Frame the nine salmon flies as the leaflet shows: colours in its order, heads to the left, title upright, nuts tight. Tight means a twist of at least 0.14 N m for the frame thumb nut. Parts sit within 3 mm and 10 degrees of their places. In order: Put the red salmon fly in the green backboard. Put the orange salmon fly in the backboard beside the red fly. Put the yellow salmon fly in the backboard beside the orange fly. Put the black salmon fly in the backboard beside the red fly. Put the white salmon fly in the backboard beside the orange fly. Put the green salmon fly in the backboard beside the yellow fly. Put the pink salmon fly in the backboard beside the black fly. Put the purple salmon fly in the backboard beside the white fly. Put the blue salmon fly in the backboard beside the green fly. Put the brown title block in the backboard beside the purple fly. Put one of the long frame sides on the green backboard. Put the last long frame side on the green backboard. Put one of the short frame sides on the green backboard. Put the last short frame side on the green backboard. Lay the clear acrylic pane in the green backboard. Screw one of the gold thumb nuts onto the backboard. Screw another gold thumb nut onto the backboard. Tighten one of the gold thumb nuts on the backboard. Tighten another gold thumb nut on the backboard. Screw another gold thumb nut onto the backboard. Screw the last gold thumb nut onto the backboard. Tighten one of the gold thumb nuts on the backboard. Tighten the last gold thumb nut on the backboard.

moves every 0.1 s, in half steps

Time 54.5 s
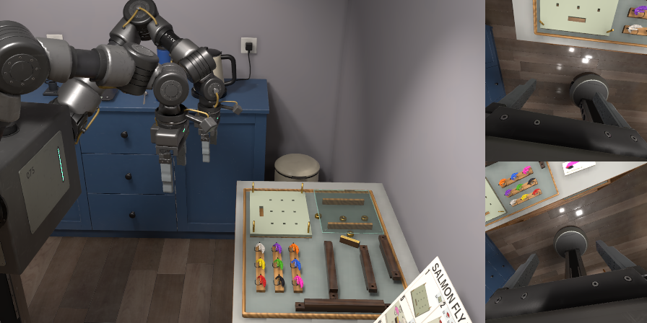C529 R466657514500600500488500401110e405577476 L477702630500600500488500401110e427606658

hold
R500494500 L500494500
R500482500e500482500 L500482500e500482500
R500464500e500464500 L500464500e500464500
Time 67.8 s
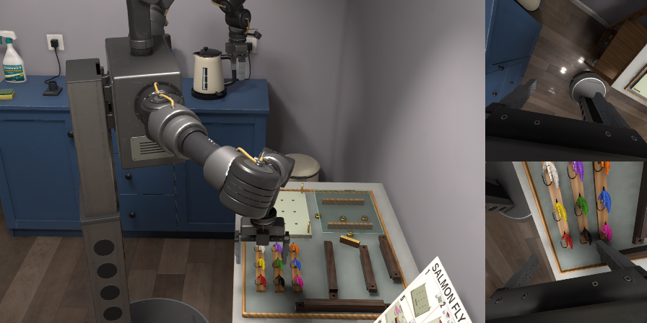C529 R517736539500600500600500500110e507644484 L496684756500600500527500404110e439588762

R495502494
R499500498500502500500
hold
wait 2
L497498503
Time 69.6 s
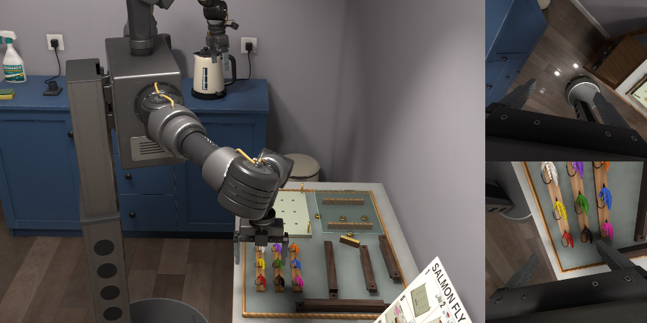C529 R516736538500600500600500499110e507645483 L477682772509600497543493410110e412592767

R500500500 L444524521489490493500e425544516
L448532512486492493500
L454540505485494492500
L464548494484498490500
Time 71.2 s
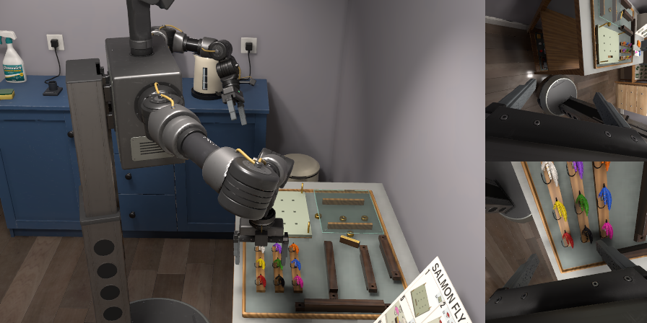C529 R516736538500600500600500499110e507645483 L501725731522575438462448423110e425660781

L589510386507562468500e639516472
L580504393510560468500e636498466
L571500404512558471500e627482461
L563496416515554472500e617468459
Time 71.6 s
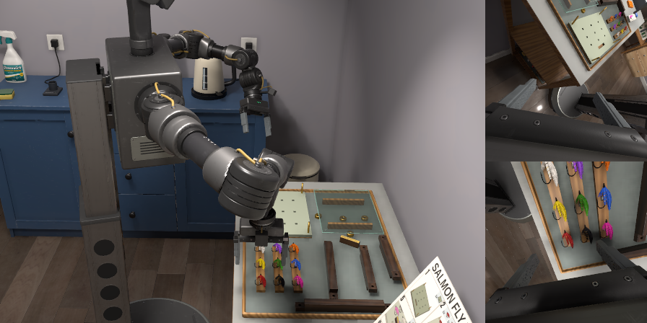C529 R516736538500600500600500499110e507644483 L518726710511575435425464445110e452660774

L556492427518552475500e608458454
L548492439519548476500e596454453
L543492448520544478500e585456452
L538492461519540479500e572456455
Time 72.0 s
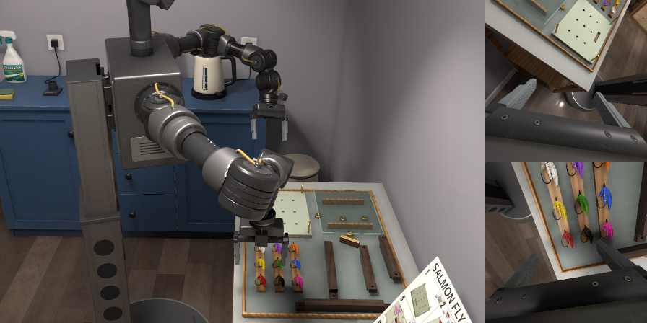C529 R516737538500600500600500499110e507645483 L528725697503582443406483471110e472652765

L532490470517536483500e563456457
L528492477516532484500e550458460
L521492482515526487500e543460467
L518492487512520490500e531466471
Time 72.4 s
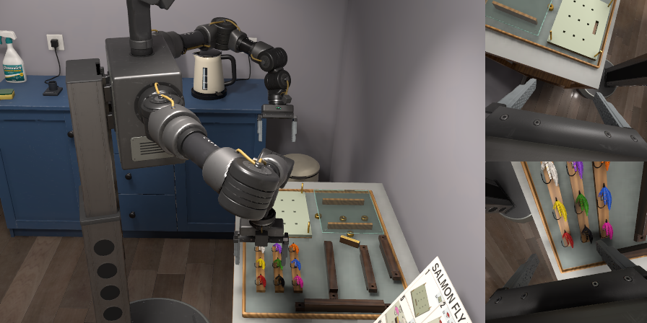C529 R516736538500600500600500499110e507644483 L533723692501588452400496491110e482644757

L514494491509514492500
L509496495506510495500
L506498498
hold
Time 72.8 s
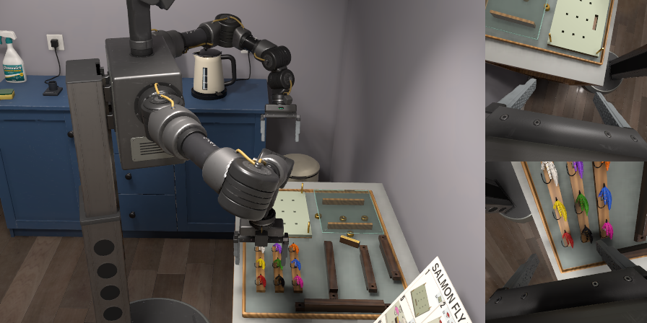C529 R516736538500600500600500499110e507645483 L536723691500590456400500499110e486641754

hold
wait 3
R500502500
R499506498
R499522498498500501500
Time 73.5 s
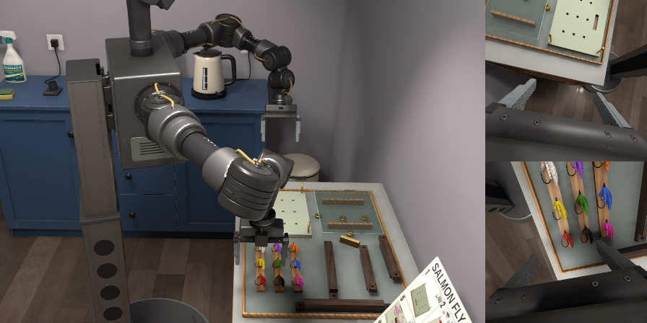C529 R516737538500600500600500499110e507645483 L536723691500590456400500499110e486641754

R499538498
R498542501
R500536500
R500520500
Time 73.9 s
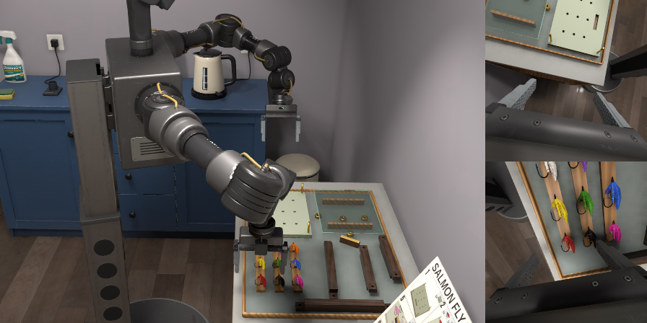C529 R516744538500600499600500499110e509648485 L536723691500590456400500499110e486641754

hold
hold
R500500500500500500460
R500500500500500500460
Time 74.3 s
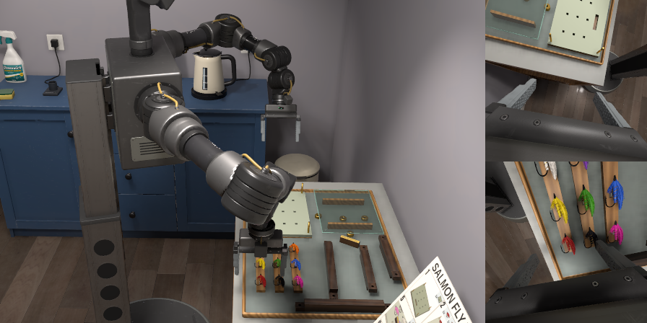C529 R516745538500600500600500499110e509648485 L536723691500590456400500499110e486641754

R500500500500500500460
R500500500500500500460
R500500500500500500460
R498500501500500500469
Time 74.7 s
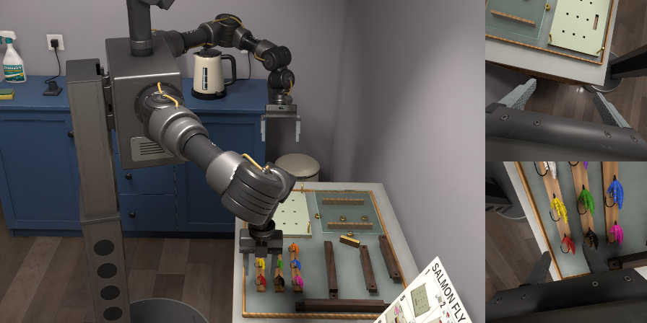C529 R516745538500600499600500499060e509648485 L536723691500590456400500499110e486641754

hold
hold
hold
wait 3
R503516497502500499500
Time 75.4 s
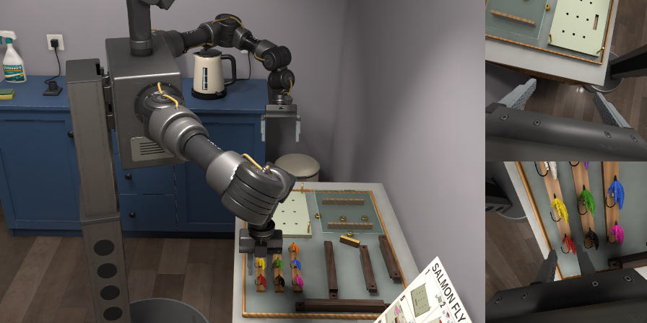C529 R516745538500600500600500499036e509648485 L536723691500590456400500499110e486641754

R507532496502498499500
R505538496
R503532500
R500520500
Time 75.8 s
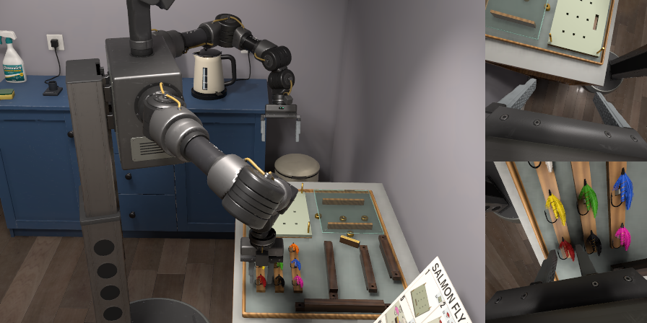C529 R517752538500600500600500500036e509651485 L536723691500590456400500499110e486641754

hold
hold
R500498500500500500496
hold
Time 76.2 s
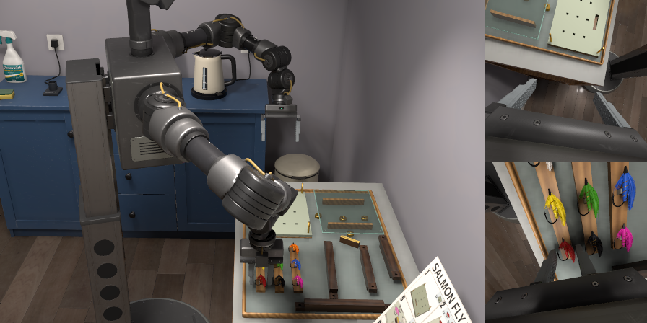C529 R517753538500600500600500500036e509651486 L536723691500590456400500499110e486641754

hold
R500500500500500500496
hold
R498500501500500500496
hold
R500500500500500500496
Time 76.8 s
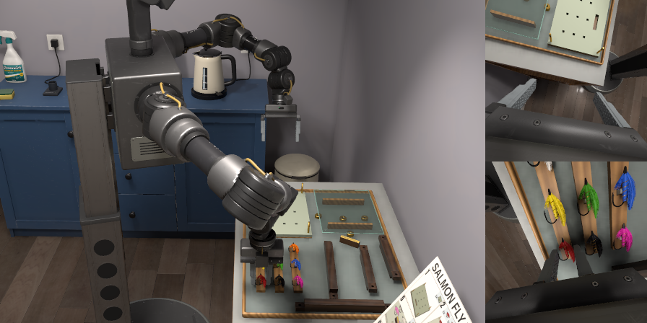C529 R517753538500600500600500500030e510651486 L536723691500590456400500499110e486641754

R500498500
R500486500
R500474503
R501460507
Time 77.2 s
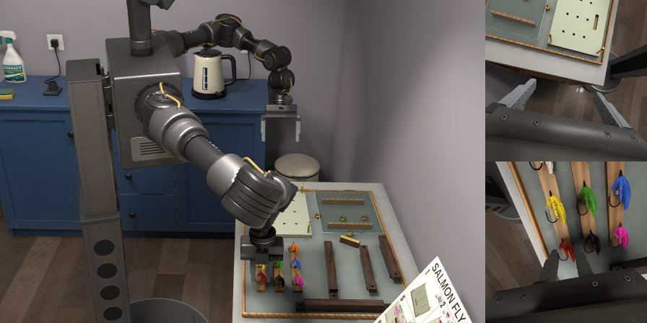C529 R517749538500600500600500500030e509650485 L536723691500590456400500499110e486641754

R504454517e512478505
R509464532e535480526
R514482551
R520496574
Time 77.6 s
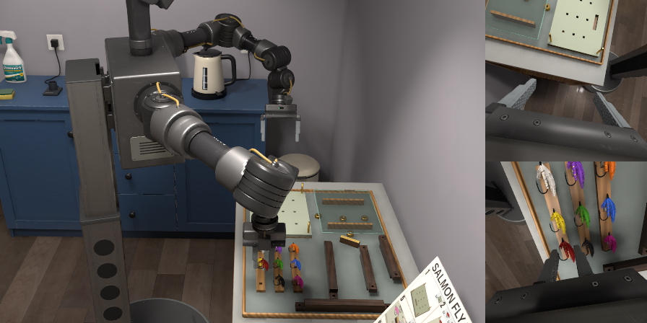C529 R518744543500600500600500500030e515647489 L536722691500590456400500499110e486641754

R526500590
R529500603
R530498613
R529498619e584496628
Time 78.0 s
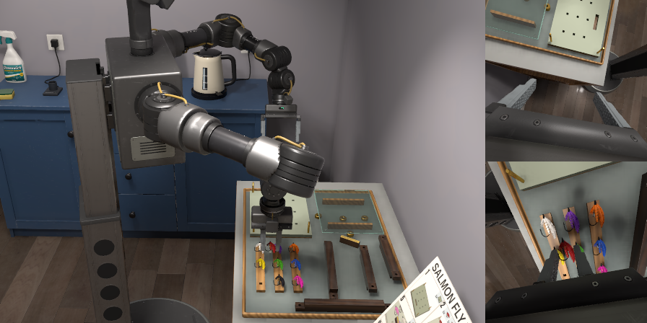C529 R525743566500600500600500500030e533648509 L536723691500590456400500499110e486641754

R531498618
R534500618
R534498618
R531500618
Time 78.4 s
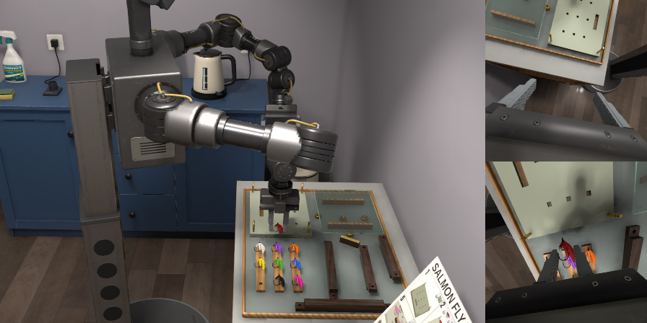C529 R531743589500600500600500500030e545648533 L536723691500590456400500499110e486641754

R531498618
R531500618e520496614
R532498619
R532500616500502500500
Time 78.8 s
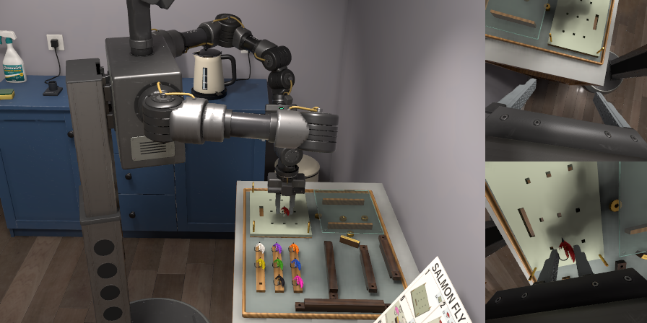C529 R537743612500600500600500500030e549648556 L536723691500590456400500499110e486641754

R532498616
R530500608
R528500602
R524510584
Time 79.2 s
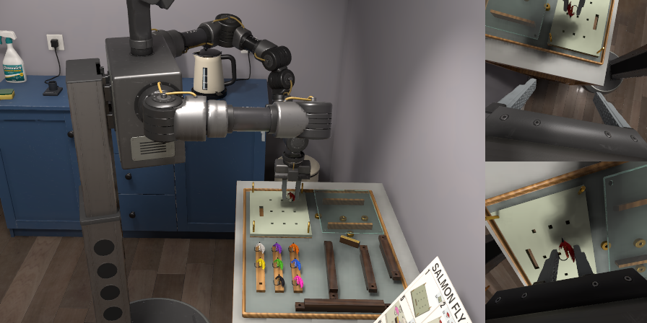C529 R543744633499600499600501499030e548649576 L536723691500590456400500499110e486641754

R518516565502500499500
R513520544
R508516528
R503510513
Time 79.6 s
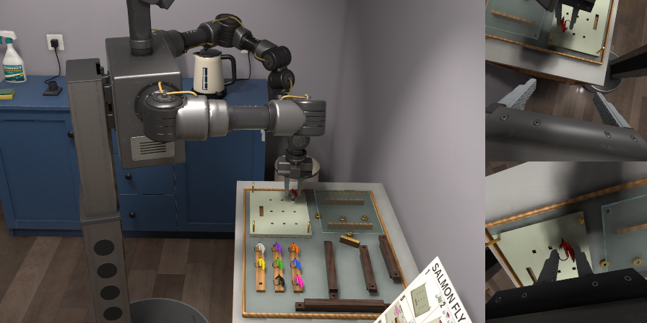C529 R545747641499600500600501499030e546652586 L536723691500590456400500499110e486641754

hold
hold
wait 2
R502506496499502498500
R503512495
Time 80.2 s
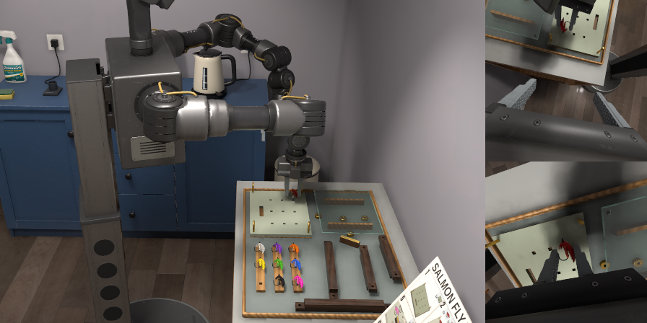C529 R545747641500600500600500499030e546652587 L536723691500590456400500499110e486641754

R502516496e499504508
R502514499499500498500
R500510500
hold
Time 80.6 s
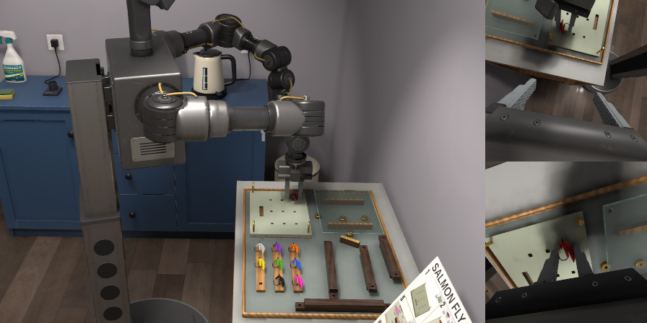C529 R546750641501600499600499498030e545653588 L536723691500590456400500499110e486641754

hold
hold
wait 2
R500504500
R500508500500500500510
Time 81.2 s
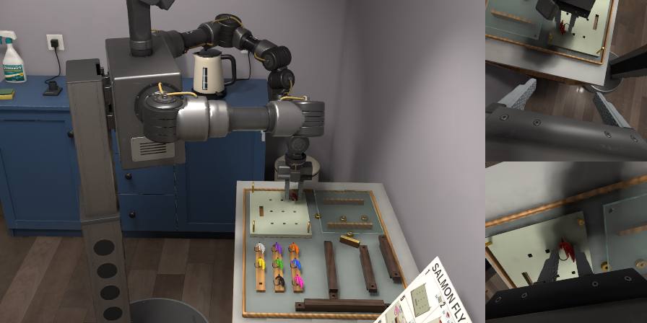C529 R546751641501600499600499498030e545653588 L536723691500590456400500499110e486641754

R500508500500500500507
R500502500
hold
hold
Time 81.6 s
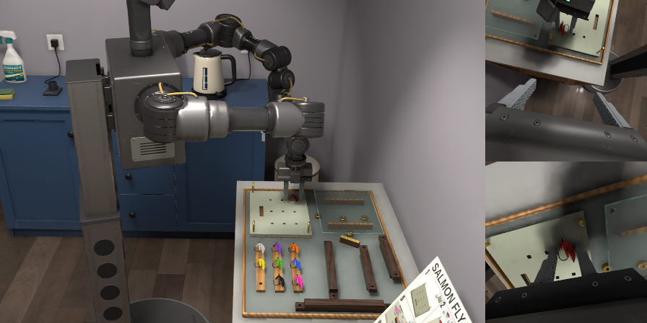C529 R546752641501600499600499498037e545654588 L536723691500590456400500499110e486641754

R500490500
R499480498
R499470493
R497468484
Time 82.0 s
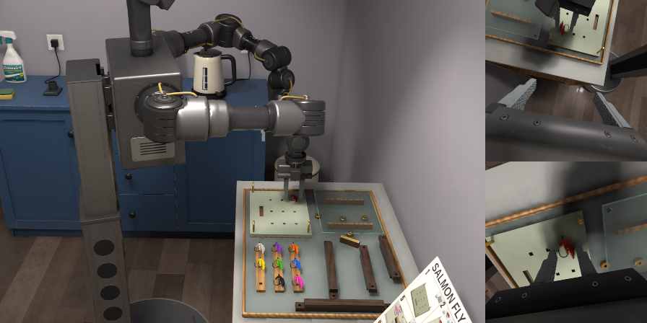C529 R546748640501600499600499498037e546652587 L536723691500590456400500499110e486641754

R497476469
R497488453
R496496433
R495500416501500502500
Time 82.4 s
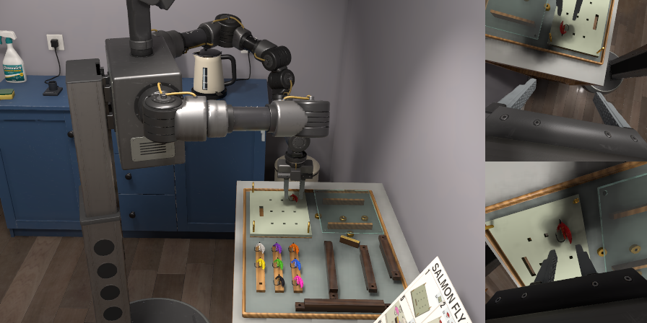C529 R545745634501600499600499498037e548650578 L536723691500590456400500499110e486641754

R492500400
R491500387e506490395
R490500383
R490500383
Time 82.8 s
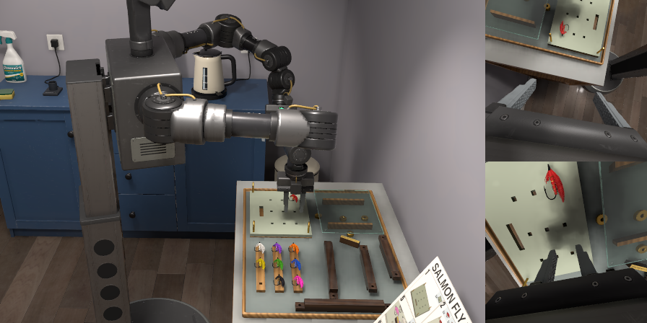C529 R544745611501600499600499498037e549648558 L536723691500590456400500499110e486641754

R490500386
R492500384
R491500390
R491500403e471494404
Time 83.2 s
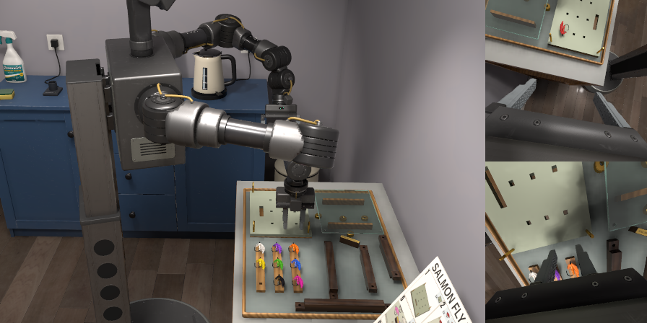C529 R542745589501600500600499498037e545648535 L536723691500590456400500499110e486641754

R494500421500498500500e473492421
R495500439e477492441
R497500459
R498500476
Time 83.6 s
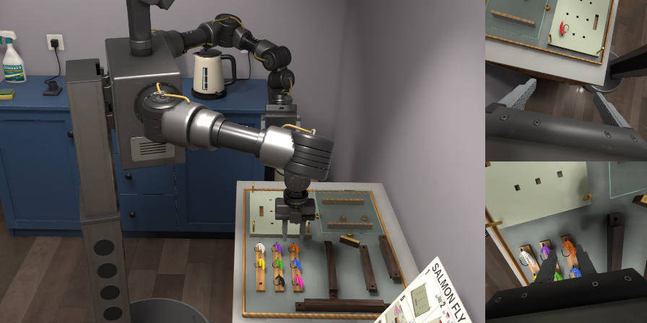C529 R541745576501600500600499499037e540647523 L536723691500590456400500499110e486641754

R500500487
hold
hold
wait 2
R502516499501500502500
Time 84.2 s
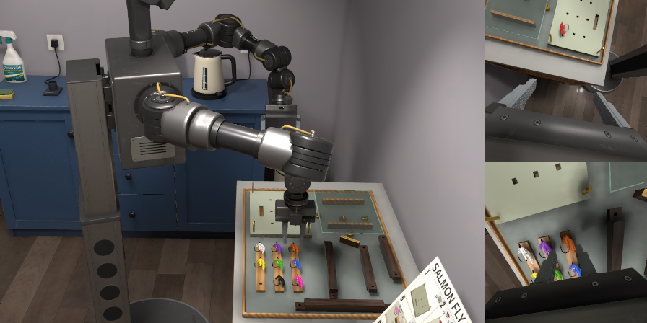C529 R541745574501600500600499499037e540647521 L536723691500590456400500499110e486641754

R506532498
R505540496
R503532500
R500520500
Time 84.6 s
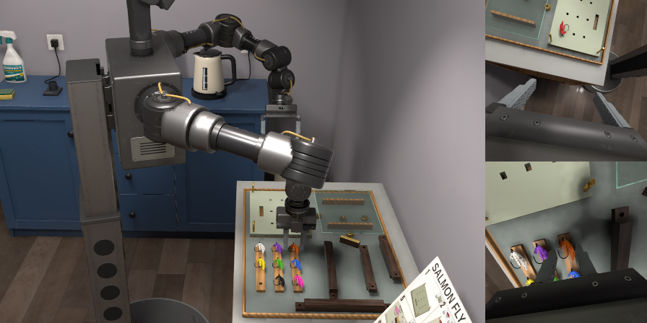C529 R542752574500600500600500499037e540651521 L536723691500590456400500499110e486641754

hold
hold
R500498500500500500496
hold
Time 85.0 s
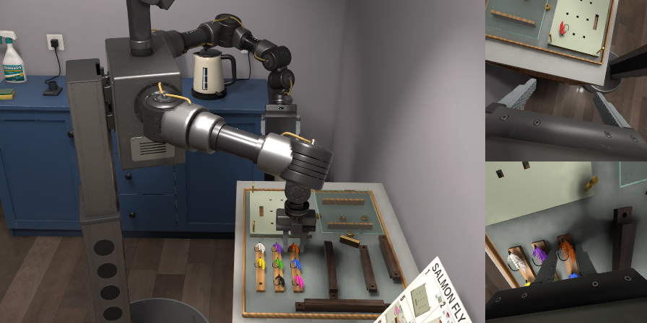C529 R542753574500600500600500499037e540652522 L536723691500590456400500499110e486641754

hold
R498500501500500500496
hold
R500500500500500500496
